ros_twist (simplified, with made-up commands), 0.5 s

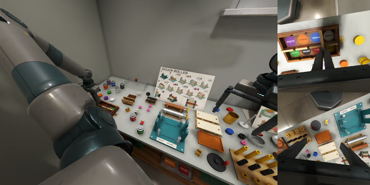R 575 32 266, 0 0 -100, 0 100 0, 128. L 146 742 62, 5 3 -100, -50 87 0, 7. Base. Head 55 38. Camera 104 73 607, 45 64 -62, 82 -58 0

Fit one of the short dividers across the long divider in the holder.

right_twist: {linear: {x: 0.000, y: 0.000, z: 0.000}, angular: {x: 0.00, y: 0.00, z: 0.00}}
right_gripper: {position: 0.128}
left_twist: {linear: {x: 0.003, y: 0.003, z: -0.009}, angular: {x: -0.05, y: 0.07, z: 0.00}}
left_gripper: {position: 0.000}
cmd_vel: {linear: {x: 0.000, y: 0.000}, angular: {z: 0.000}}
head: {pan: 0.00, tilt: 0.00}
